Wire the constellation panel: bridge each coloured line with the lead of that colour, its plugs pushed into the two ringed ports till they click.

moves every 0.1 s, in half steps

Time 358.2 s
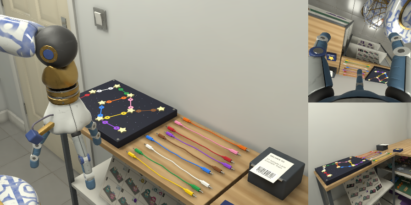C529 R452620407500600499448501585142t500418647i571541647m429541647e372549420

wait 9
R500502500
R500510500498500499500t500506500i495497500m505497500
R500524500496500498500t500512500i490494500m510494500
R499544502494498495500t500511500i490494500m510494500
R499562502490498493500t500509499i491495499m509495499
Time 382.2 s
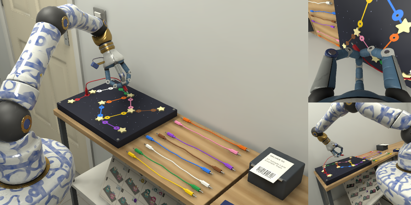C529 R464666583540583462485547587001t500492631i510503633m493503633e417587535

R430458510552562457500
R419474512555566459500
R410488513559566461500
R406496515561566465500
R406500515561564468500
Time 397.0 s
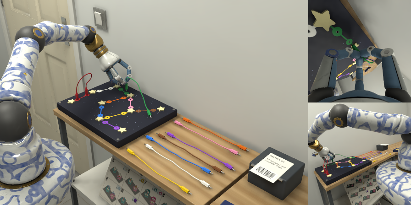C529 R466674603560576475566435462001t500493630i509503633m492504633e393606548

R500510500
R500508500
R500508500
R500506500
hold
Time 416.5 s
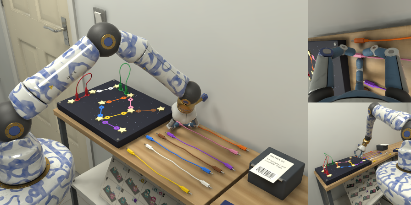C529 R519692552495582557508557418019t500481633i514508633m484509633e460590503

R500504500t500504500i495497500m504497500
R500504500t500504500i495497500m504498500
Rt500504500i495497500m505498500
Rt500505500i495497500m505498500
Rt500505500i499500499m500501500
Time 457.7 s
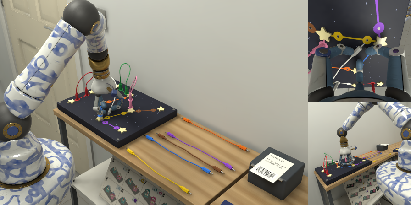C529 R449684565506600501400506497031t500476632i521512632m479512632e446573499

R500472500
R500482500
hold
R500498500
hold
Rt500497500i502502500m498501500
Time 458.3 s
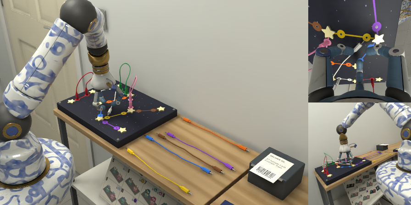C529 R449680565506600501400506497032t500476632i521512632m479512632e445571498

R500498500496508499500t500496500i503502500m497502500
R500496503491520498500
R501494506488536496500
R502492507483550492500e489514539
R503488510477562488500e485520551
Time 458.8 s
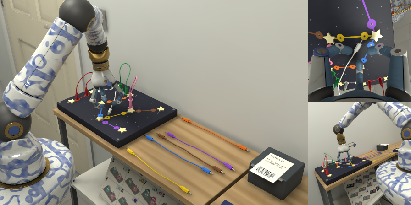C529 R449678565508599490403510521039t500472632i524514632m476514632e443572503

R504488511475572484500e480524560
R503488512474574478500e477530565
R503490512475574474500
R505498514475572469500
R505506514477568468500
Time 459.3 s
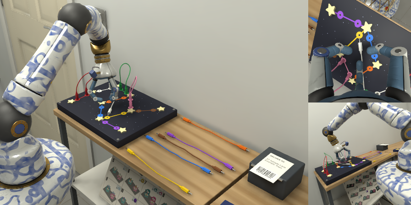C529 R451676568511592461441537572039t500472632i524514632m476514632e438581520

R504516511478558469500
R503520510481548471500
R502516507488534479500
R502512504494522485500
R502506501496510492500
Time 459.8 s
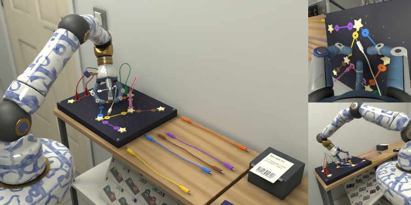C529 R452679570511583445483556581039t500472632i524514632m476514632e434593532

hold
R500500500
hold
Rt500504500i498499500m502499500
R503504492t500506500i496498500m504498500
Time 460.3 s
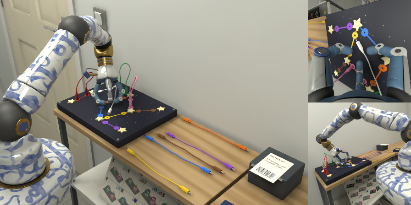C529 R452680570511582444484557580036t500474632i523513632m477513632e433593532

R505508486
R506510485t500504500i496498500m504498500
R504512488i496498500m504497500
R503516492t500502500i496498500m504497500
R502518494t500503500i496498500m504497500
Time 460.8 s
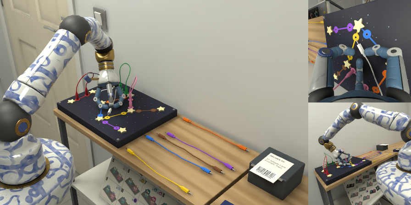C529 R453683566511582444484557580024t500480632i517510632m483510632e435593531

R500514497t500503500i496497500m504498500
R500508500t500504500i496497500m504498500
R500506500t500504500i496497500m504498500
Rt500504500i496498500m504498500
Rt500504500i496498500m504498500
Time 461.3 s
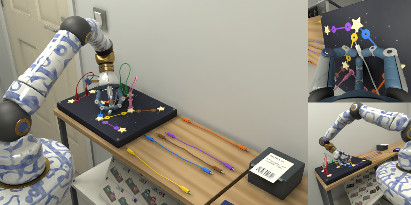C529 R453685566511582444484557581012t500485633i512506633m488506632e435593532

Rt500504500i496498500m505499500
Rt500504500i495498500m505499500
Rt500505500i500501500m500501500
R500496500t500501499i497499498m503500498
R500488500t500502497i494497495m506498495
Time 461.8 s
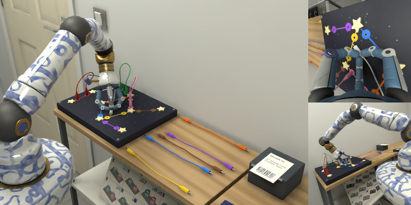C529 R453684566511582444484557580006t500490632i510505633m490505633e435593532

R500478500t500501498i493496495m506497496
R500472497t500503498m507497496
R500468497i493497496m507497496
R500468500t500503499m508497496
R499472502i492497495m508497495
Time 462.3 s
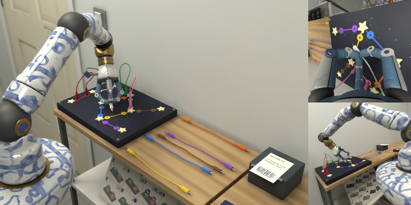C529 R453678566511582444484557581002t500492630i509503632m491503632e434590530

R500480500t500503498i491497494m509496494
R500488500t500504498i490496493m510496493
Ri489496493
R500500500t500505498i488495492m511495492
Rt500505497
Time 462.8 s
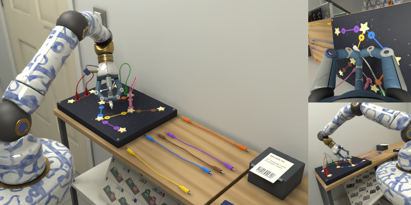C529 R453675566511582444484557580001t500493630i509503633m491503633e433589529

R500498500i488495491m512495491
R498486503505506494500t500505497
R494470511509512484500
R490444520517524473500
R487422528525534463500
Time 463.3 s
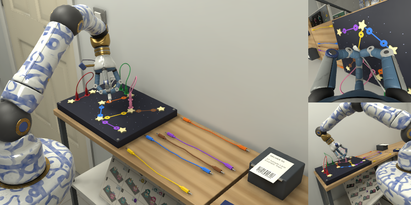C529 R452666570517585450503550586001t500493630i509503633m491503633e430584527

R485402534531544455500e457446473
R482396541537552450500
R477406555541556451500
R471426566546556455500
R467462578549556457500
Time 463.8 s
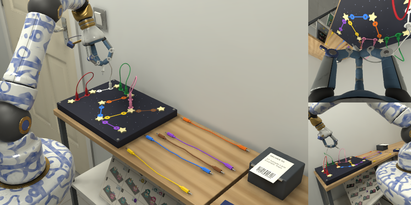C529 R446643585535589471559503581001t500493630i509503633m491504633e417573523

R464498583553556459500
R465536581556556465500
R468566573557554470500
R475588561557550473500
R479600549557546477500
